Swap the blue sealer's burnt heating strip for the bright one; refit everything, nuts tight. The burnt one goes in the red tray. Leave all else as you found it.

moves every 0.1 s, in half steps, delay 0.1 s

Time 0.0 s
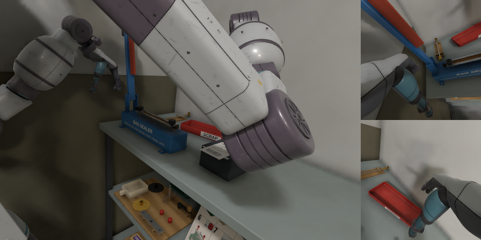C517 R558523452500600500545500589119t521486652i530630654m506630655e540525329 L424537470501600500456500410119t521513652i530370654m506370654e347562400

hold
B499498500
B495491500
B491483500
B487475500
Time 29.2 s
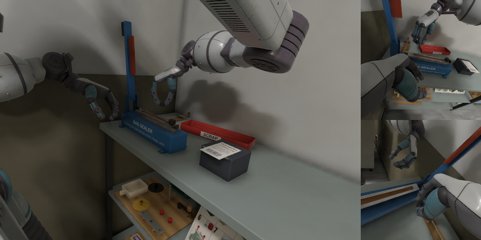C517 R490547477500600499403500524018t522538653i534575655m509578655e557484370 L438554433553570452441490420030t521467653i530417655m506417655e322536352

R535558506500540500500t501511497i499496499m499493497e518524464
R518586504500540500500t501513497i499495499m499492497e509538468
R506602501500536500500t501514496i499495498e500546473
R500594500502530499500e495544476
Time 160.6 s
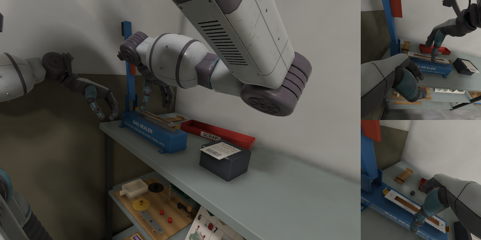C517 R483547453499600506566496575100t521499653i534617654m509621654e557504356 L438554433553570452441489420030t521467653i530417655m506417655e322536352

R550498503499460498500i500490500m500489500
R551500504500460500500t500500498i500489500m500489500
R550500503500460500500t500504499i500489500m500489500e550456447
R550500503498460501500t500508500i500489500m500489500
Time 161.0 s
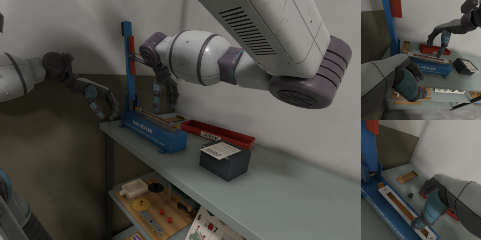C517 R493547454499600504543497590082t521503654i533604655m509607654e567496346 L438554433553570452441489420030t521467653i530417655m506417655e322536352

R552500503497460500500t500510500i500489500m500489500
R551502501497460500500t500511500i500489500m500489500
R550500503500460500500t500510500i500490500m500489500
R550500503500460500500t500510500i500495500m500494500e532454463
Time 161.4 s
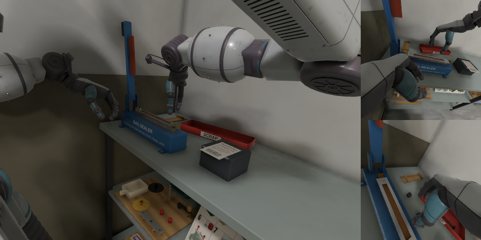C517 R503547454499600502516498599057t521514653i533590655m509593654e575488337 L438554433553570452441489420030t521467653i530417655m506417655e322536352

R550502503498460501500t500511500i500497500m500495500e527450470
R546510505497462500500t500511500m500497500e522456476
R539526505497462500500t500500499i500498500m500499500e514470485
R527556502500462500500t500503499i500496499m500496499e507490492
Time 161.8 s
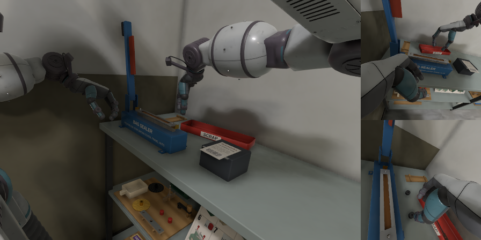C517 R513549455500600501485499599039t521527653i533586655m509586654e579479333 L438554433553570452441489420030t521467653i530417655m506417655e322536352

R516578501500462500500t500502500i500499500m500499500
R507590500500468500500t500504500i500501500
R501586502500478500500t500500501
R500566500500488500500t500505500i500498500m500498500
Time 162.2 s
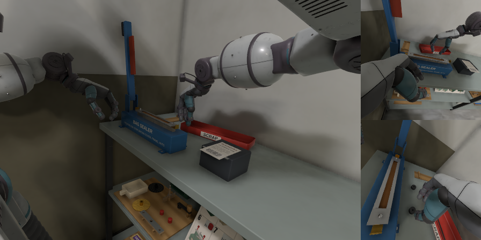C517 R515566455500600501464499593036t522528653i533585654m509585654e578482334 L438554433553570452441489420030t521467653i530417655m506417655e322536352

R499542498t500502500i500501500m500500501
R499520498500498500500i500501500m500501500
Rm500501500
hold
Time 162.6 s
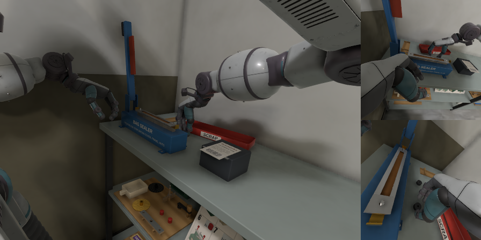C517 R515571455500600500461500592035t522530653i534586654m509585654e577485335 L438554433553570452441489420030t521467653i530417655m506417655e322536352

hold
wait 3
R501504502
R501510502
R500518500
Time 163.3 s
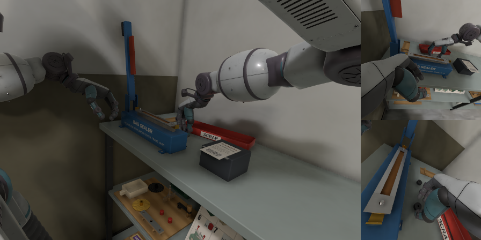C517 R515573455500600500462500592035t522530653i534586654m509585654e577485335 L438554433553570452441489420030t521467653i530417655m506417655e322536352

R500522500e496506505
R500520500
R500514500
hold
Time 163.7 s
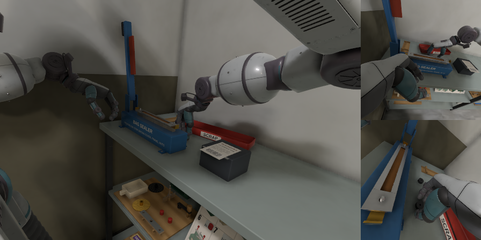C517 R515576455500600500462500592035t522530653i534586654m509585654e576486335 L438554433553570452441489420030t521467653i530417655m506417655e322536352

R500504500
R500502500
Rt500503500i500497500m500497500
Rt500507500i500494500m500493500
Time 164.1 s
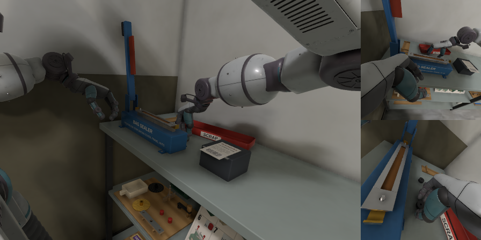C517 R515576455500600500462500592034t522531653i533585654m509585654e576487335 L438554433553570452441489420030t521467653i530417655m506417655e322536352

Rt500510500i500491500m500490500
Rt500504500i500495500m500495500
Ri500495500m500495500
Rt500503499i500499500m500499499
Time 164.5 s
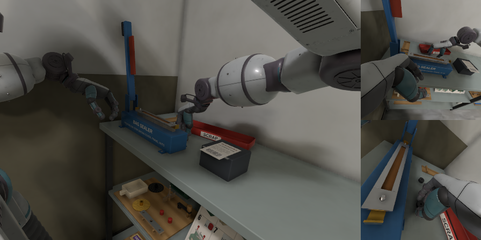C517 R515576455500600500462500592021t522536654i534578655m509577655e576487335 L438554433553570452441489420030t521467653i530417655m506417655e322536352

Rt500509498i499497499m500497498
Rt501515496i499496498m500495497
Ri499494498
Rt501514496i499493498m499493498
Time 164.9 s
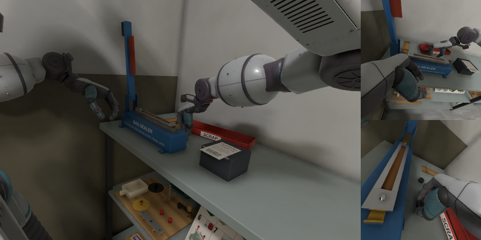C517 R515576455500600500462500592019t522539653i533578654m509577654e576487335 L438554433553570452441489420030t521467653i530417655m506417655e322536352

R500494500t501513497
R500486500
R500478500
R500474500
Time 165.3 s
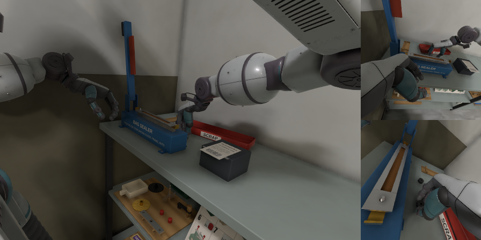C517 R515574455500600500462500592018t522539653i533578654m508576654e576486335 L438554433553570452441489420030t521467653i530417655m506417655e322536352

R500478500
hold
hold
hold
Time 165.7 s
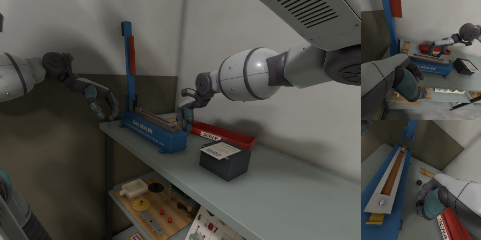C517 R515571455500600500462500592018t522539653i533578654m508576654e577485335 L438554433553570452441489420030t521467653i530417655m506417655e322536352

R500492500
R500482500
R500462500500502500500
R500446500e510468500
R499424498500504500500e513458498
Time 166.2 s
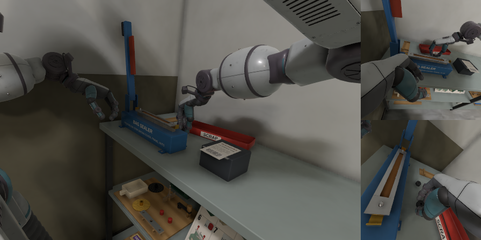C517 R515566455500600500462499593018t522539653i533578654m508576654e578481334 L438554433553570452441489420030t521467653i530417655m506417655e322536352

R498412497500508500500e515454494
R490418480498510501500t499513496
R479434463498512501500
R463462438500512500500
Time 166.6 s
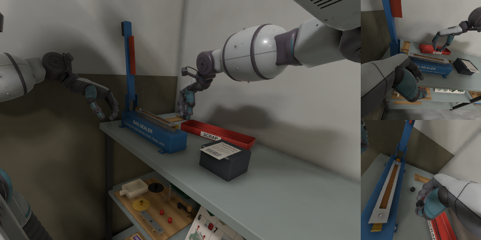C517 R513549451499600500468500595018t522539653i533578654m508576654e581474331 L438554433553570452441489420030t521467653i530417655m506417655e322536352

R454482419500512500500
R449498413500510500500e507520452
R454504419499510498500
R465510441499508498500
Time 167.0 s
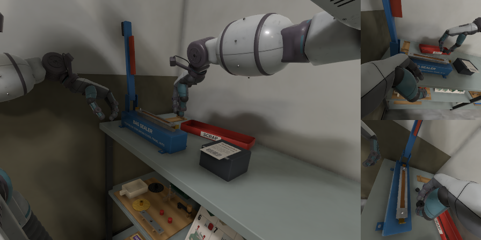C517 R503547435500600501476499597018t521539653i533578654m508577654e583478321 L438554433553570452441489420030t521467653i530417655m506417655e322536352

R478514464
R491514484498502501500
R496512495
hold
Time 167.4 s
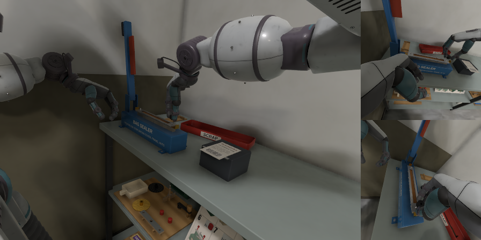C517 R500549430500600500479500598018t521539653i533578654m508577654e582481319 L438554433553570452441489420030t521467653i530417655m506417655e322536352

hold
hold
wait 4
R500502500
R499504498
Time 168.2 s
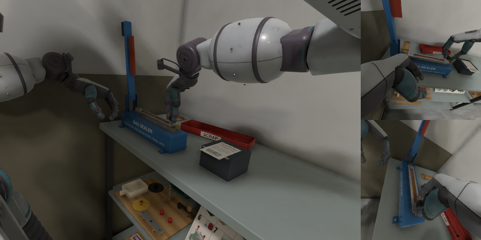C517 R500550430500600500478500598018t521539653i533578654m508577654e582481319 L438554433553570452441489420030t521467653i530417655m506417655e322536352

R499506498
R499506498
R500508500
R500510500
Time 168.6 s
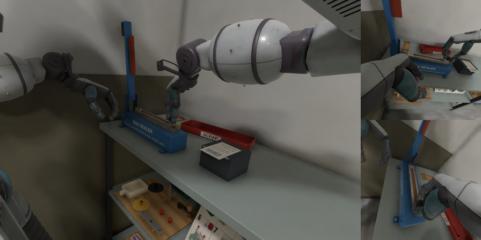C517 R500551430500600500478500598018t521539653i533578654m508577654e582482319 L438554433553570452441489420030t521467653i530417655m506417655e322536352

R500508500
hold
hold
hold
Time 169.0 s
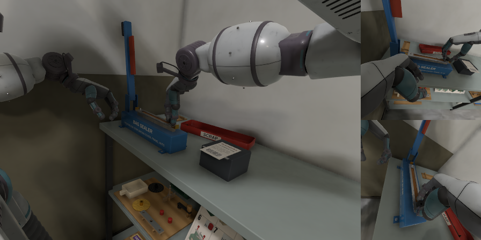C517 R500552430500600500478500598018t521539653i533578654m508576654e582483318 L438554433553570452441489420030t521467653i530417655m506417655e322536352

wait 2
R500502500500532500500
R500502500500566500500e477560512
R500502500500584500500
R501500502499580498500t500509497i499495498m500495498
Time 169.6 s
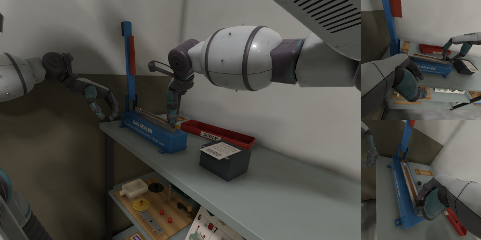C517 R500552430499600500521500598018t521539653i533578654m508577654e578492320 L438554433553570452441489420030t521467653i530417655m506417655e322536352

R501500502500554497500t500503499i500498499m500498499
Rt500499500i500501500m500501500
hold
Ri500502500m500501500
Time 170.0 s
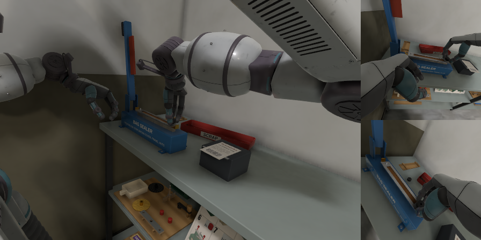C517 R500552430500600500537500593021t521537653i534579654m509578654e574498324 L438554433553570452441489420030t521467653i530417655m506417655e322536352

Rt500500499m500501500
Rt500498500i500503500m500503500
Rt500494500i500506500m500507500
Rt500493500
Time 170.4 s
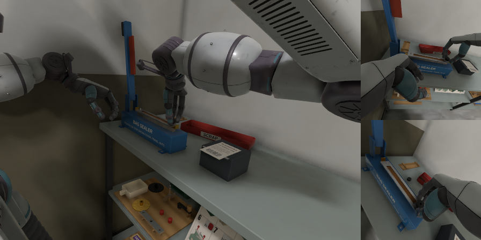C517 R500552430500600500536500593027t521535653i534582654m509581654e574498324 L438554433553570452441489420030t521467653i530417655m506417655e322536352

Rt500496500i500503500
hold
R501494504
R501490512e501488512
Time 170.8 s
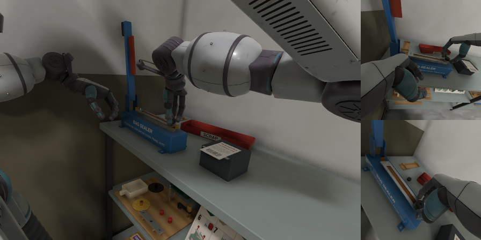C517 R500552430500600500536500593034t521530653i534585654m509585654e574498325 L438554433553570452441489420030t521467653i530417655m506417655e322536352

R500490520
R499494526
R495500526500504500500
R493498528500508500500t502505500
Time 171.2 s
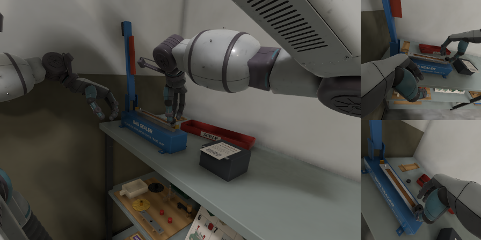C517 R500550435500600500538500593041t520523654i534585654m509585654e574497329 L438554433553570452441489420030t521467653i530417655m506417655e322536352

R497502530t502509499
R506502531t502511499
R516502525t501513499
R526504518t498514498e506490498
